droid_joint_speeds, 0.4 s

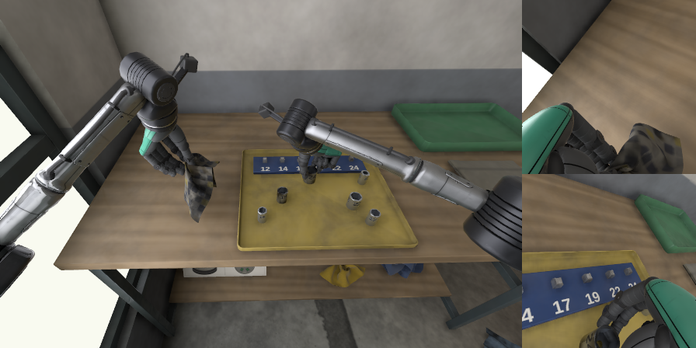R joints 70 27 -72 89 31 -104 100, 569 -137 65, 0 1 -100, 66 -75 0, 25, tips 15 25 124, 24 65 126, 6 65 125, -10 40 60, -21 40 55. L joints 56 31 -40 101 38 -114 105, 532 161 130, 0 -40 -92, -43 -83 36, 0, tips 13 -36 125, 19 -51 126, 3 -50 126, -12 -47 122, -28 -49 109. Torso joints 271. Base. Head -1 39. Camera 128 -1 488, 71 -1 -70, -1 -100 0

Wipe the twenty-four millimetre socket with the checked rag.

[0.52, -0.21, -0.19, -0.03, 0.52, -0.49, 0.53, 0.90, 0.000, 0.006, -0.003, 0.000, -0.005, -0.004, 0.000, 0.000, -0.002, 0.000, 0.002, -0.004, -0.001, 0.002, -0.003, -0.06, 0.11, 0.08, 0.20, 0.82, 0.56, 0.72, 1.00, 0.000, 0.000, 0.000, 0.000, 0.000, 0.000, 0.000, 0.000, 0.000, 0.000, 0.000, 0.000, 0.000, 0.000, 0.000, 0.000, 0.000, 0.000, 0.000, 0.00, 0.00]
